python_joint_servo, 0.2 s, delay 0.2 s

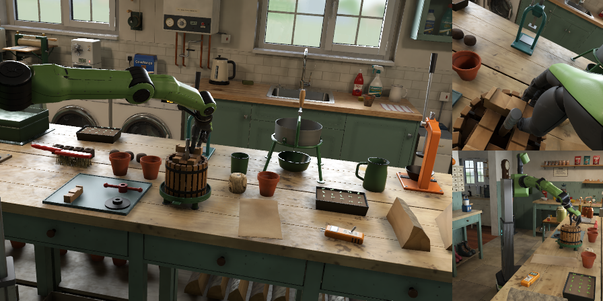R joints -59 94 28 49 134, 280 -787 209, 6 20 -98, 77 -63 -8, 21, tips 15 29 124, 24 65 125, 6 65 125, -10 43 56. Torso joints 839. Base. Camera -1205 -116 766, 83 -45 -33, -46 -89 7
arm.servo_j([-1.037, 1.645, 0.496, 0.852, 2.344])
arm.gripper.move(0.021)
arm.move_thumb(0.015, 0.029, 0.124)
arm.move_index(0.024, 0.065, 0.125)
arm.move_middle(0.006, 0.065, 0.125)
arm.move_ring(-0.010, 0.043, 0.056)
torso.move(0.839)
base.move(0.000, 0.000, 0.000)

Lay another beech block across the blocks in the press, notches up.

arm.servo_j([-1.014, 1.632, 0.520, 0.815, 2.322])
arm.gripper.move(0.006)
arm.move_thumb(0.017, 0.044, 0.120)
arm.move_index(0.023, 0.058, 0.123)
arm.move_middle(0.006, 0.057, 0.122)
torso.move(0.842)
